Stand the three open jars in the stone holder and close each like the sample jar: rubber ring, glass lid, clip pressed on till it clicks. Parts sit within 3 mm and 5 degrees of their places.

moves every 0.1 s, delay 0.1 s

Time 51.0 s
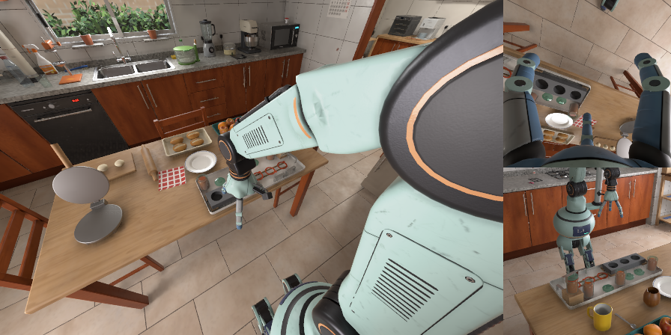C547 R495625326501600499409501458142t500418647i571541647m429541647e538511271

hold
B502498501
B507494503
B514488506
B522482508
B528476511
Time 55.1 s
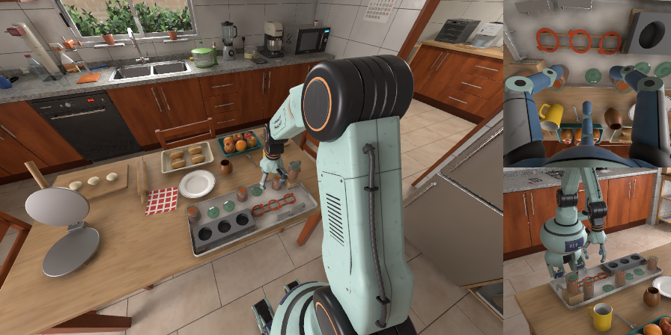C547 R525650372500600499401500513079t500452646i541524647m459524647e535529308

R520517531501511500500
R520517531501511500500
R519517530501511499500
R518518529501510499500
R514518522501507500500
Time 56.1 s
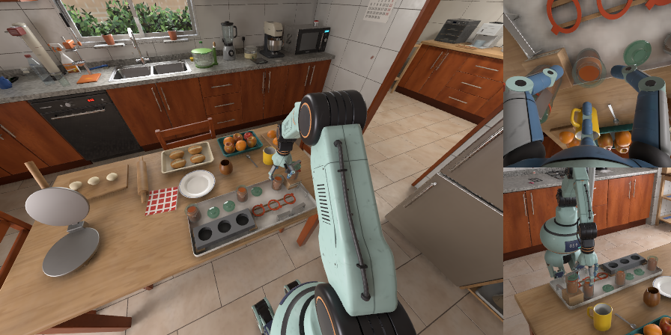C547 R538664392500600500407500537080t500452646i541524646m459524646e540546325

hold
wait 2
R499504498
R498509496
R499512496
R500512498
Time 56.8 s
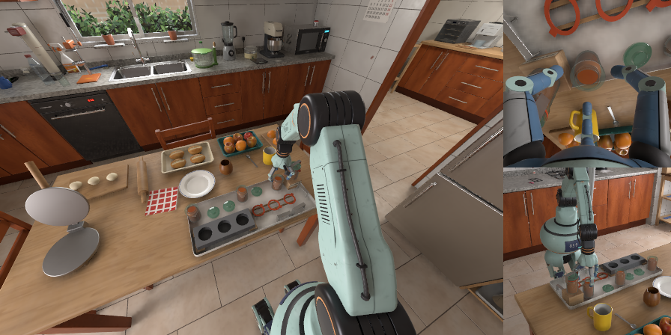C547 R537667391500600500407500537080t500452646i541524646m459524646e540546326

R500512499
R500511500
R500507500
hold
hold
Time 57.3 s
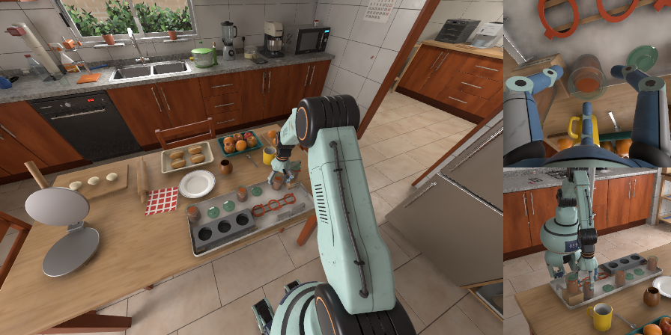C547 R537671391500600500407500537080t500452646i541524646m459524646e540549328

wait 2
Rt500512500i490494500m510494500
hold
Rt500512500i490494500m510494500
Rt500503499i496498499m504498499
Rt500508498i490494497m510494497
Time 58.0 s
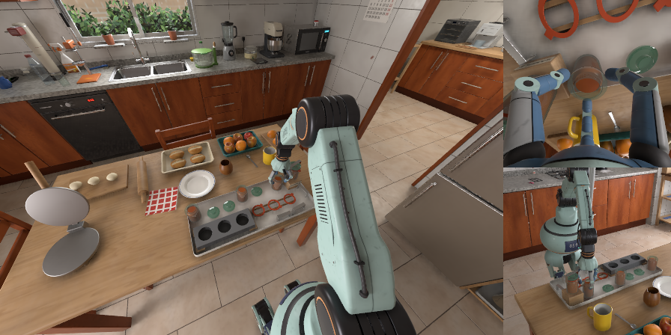C547 R537672391500600500407500537057t500464646i532519646m469518646e540549328

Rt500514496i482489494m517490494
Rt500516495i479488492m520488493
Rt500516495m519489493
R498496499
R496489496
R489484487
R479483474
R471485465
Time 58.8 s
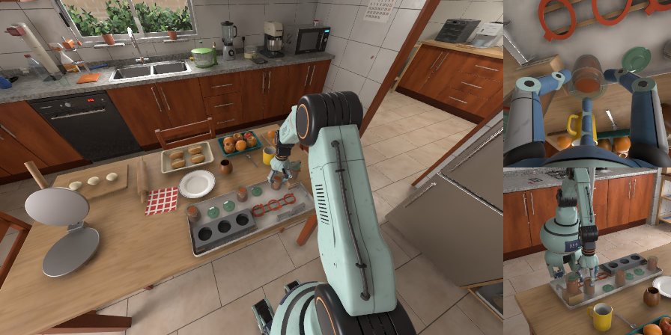C547 R534667387500600500407500537056t500464646i531519646m469518646e537543322

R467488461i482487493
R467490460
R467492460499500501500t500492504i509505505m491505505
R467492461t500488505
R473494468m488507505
